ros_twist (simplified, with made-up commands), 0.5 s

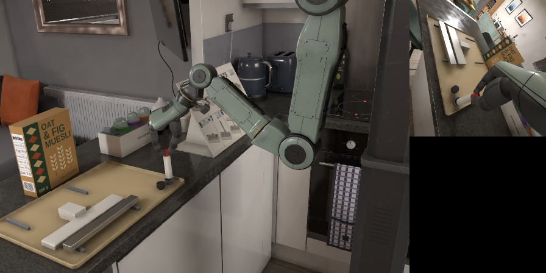R 515 74 120, 12 -14 -98, 77 64 0, 0, tips 19 43 149, 22 70 150, 8 52 81, -13 49 72. Base. Camera -173 976 603, 48 -80 -37, -86 -50 -4

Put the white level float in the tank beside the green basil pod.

twist: {linear: {x: 0.168, y: -0.059, z: 0.085}, angular: {x: 0.00, y: 0.00, z: -0.25}}
gripper: {position: 0.000}
thumb: {thumb_x: 0.000, thumb_y: 0.000, thumb_z: 0.000}
index: {index_x: 0.000, index_y: 0.000, index_z: 0.000}
middle: {middle_x: 0.000, middle_y: 0.002, middle_z: -0.008}
ring: {ring_x: 0.000, ring_y: 0.002, ring_z: -0.006}
cmd_vel: {linear: {x: 0.000, y: 0.000}, angular: {z: 0.000}}
